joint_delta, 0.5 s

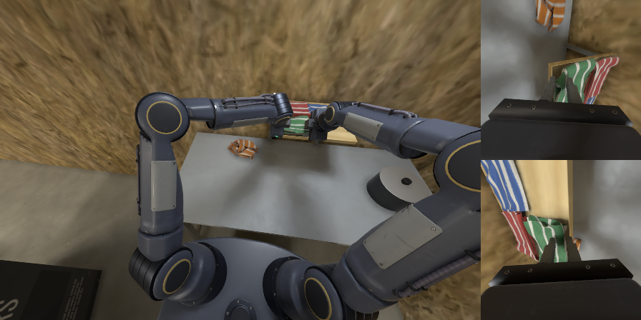R joints -14 22 -11 94 -16 31 -82, 594 -195 330, 57 12 -82, -82 0 -57, 22. L joints -19 46 28 78 -66 54 -24, 594 -72 331, 57 -12 -81, 82 0 57, 22. Torso joints 584. Base. Head 8 52. Camera 48 10 791, 61 9 -79, 14 -99 0

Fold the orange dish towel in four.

R472438493545478524524503 L485453509545516520522507 B500500500 E499500
